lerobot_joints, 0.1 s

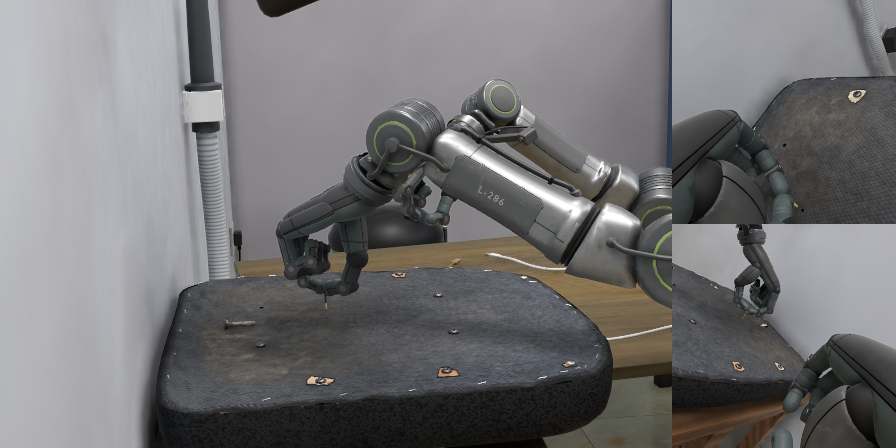R joints 51 22 79 61 -76 -31, 817 -163 279, 25 32 -91, 56 72 41, 8, tips 20 37 128, 21 74 130, 8 52 88, -12 48 78, -26 46 71. L joints 67 14 54 23 -78 -7, 910 161 267, 6 -2 -100, -94 35 -7, 0, tips 21 -47 128, 23 -64 130, 8 -53 77, -12 -50 68, -26 -49 62. Torso joints 353. Camera 677 1450 672, 16 -96 -23, -99 -15 -4
{"right_j1.pos": 50.7, "right_j2.pos": 22.2, "right_j3.pos": 79.1, "right_j4.pos": 61.0, "right_j5.pos": -76.1, "right_j6.pos": -31.1, "right_grip.pos": 7, "right_thumb_x.pos": 20.2, "right_thumb_y.pos": 37.2, "right_thumb_z.pos": 127.6, "right_index_x.pos": 21.0, "right_index_y.pos": 74.1, "right_index_z.pos": 129.7, "right_middle_x.pos": 7.8, "right_middle_y.pos": 51.7, "right_middle_z.pos": 88.0, "right_ring_x.pos": -11.7, "right_ring_y.pos": 47.8, "right_ring_z.pos": 78.4, "right_little_x.pos": -25.5, "right_little_y.pos": 46.3, "right_little_z.pos": 70.9, "left_j1.pos": 67.3, "left_j2.pos": 13.7, "left_j3.pos": 54.3, "left_j4.pos": 23.3, "left_j5.pos": -78.3, "left_j6.pos": -7.0, "left_grip.pos": 0, "left_thumb_x.pos": 20.9, "left_thumb_y.pos": -47.2, "left_thumb_z.pos": 127.9, "left_index_x.pos": 22.7, "left_index_y.pos": -64.1, "left_index_z.pos": 130.0, "left_middle_x.pos": 8.0, "left_middle_y.pos": -52.7, "left_middle_z.pos": 76.9, "left_ring_x.pos": -11.8, "left_ring_y.pos": -50.2, "left_ring_z.pos": 68.4, "left_little_x.pos": -26.0, "left_little_y.pos": -49.0, "left_little_z.pos": 61.9, "t1.pos": 353.2}

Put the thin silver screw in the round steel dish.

{"right_j1.pos": 50.7, "right_j2.pos": 22.2, "right_j3.pos": 79.1, "right_j4.pos": 61.0, "right_j5.pos": -76.1, "right_j6.pos": -31.1, "right_grip.pos": 7, "right_thumb_x.pos": 20.3, "right_thumb_y.pos": 37.3, "right_thumb_z.pos": 127.6, "right_index_x.pos": 20.4, "right_index_y.pos": 74.7, "right_index_z.pos": 129.4, "right_middle_x.pos": 7.7, "right_middle_y.pos": 51.7, "right_middle_z.pos": 88.6, "right_ring_x.pos": -11.8, "right_ring_y.pos": 48.6, "right_ring_z.pos": 77.8, "right_little_x.pos": -25.4, "right_little_y.pos": 46.6, "right_little_z.pos": 70.4, "left_j1.pos": 65.7, "left_j2.pos": 13.5, "left_j3.pos": 57.9, "left_j4.pos": 23.7, "left_j5.pos": -79.3, "left_j6.pos": -0.2, "left_grip.pos": 0, "left_thumb_x.pos": 21.2, "left_thumb_y.pos": -50.2, "left_thumb_z.pos": 125.9, "left_index_x.pos": 22.5, "left_index_y.pos": -60.5, "left_index_z.pos": 128.0, "left_middle_x.pos": 8.0, "left_middle_y.pos": -52.7, "left_middle_z.pos": 76.9, "left_ring_x.pos": -12.1, "left_ring_y.pos": -49.6, "left_ring_z.pos": 68.5, "left_little_x.pos": -25.4, "left_little_y.pos": -48.6, "left_little_z.pos": 62.2, "t1.pos": 353.2}
